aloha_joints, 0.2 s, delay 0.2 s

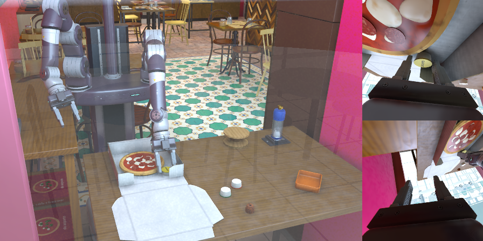R joints 30 10 17 135 -66 -35 35, 420 -260 1017, 66 23 -71, -18 97 15, 55. L joints -13 39 51 60 -111 6 121, 595 88 827, 54 -2 -84, 3 100 0, 52. Torso joints 722. Base. Camera 1843 -316 1610, -86 32 -40, 34 94 1
[-0.227, 0.688, 0.884, 1.049, -1.945, 0.110, 2.112, 0.55, 0.525, 0.180, 0.304, 2.364, -1.159, -0.618, 0.605, 0.59, 0.722, 0.000, 0.000, 0.000]

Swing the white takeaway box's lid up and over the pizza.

[-0.249, 0.585, 0.785, 1.244, -1.870, 0.122, 2.054, 0.55, 0.404, 0.480, 0.265, 2.076, -1.122, -0.705, 0.857, 0.59, 0.722, 0.000, 0.000, 0.000]
